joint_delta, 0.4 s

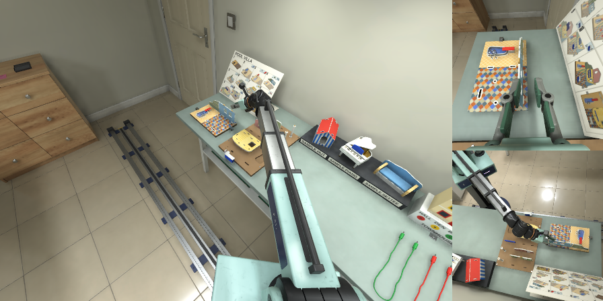R joints -8 87 158 158 -139 50 -56, 940 241 119, 54 58 -61, 74 -68 0, 24. Torso joints 618. Base. Camera 31 180 789, 64 8 -77, 13 -99 0

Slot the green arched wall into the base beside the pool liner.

R586501482482559553411501 B500500500
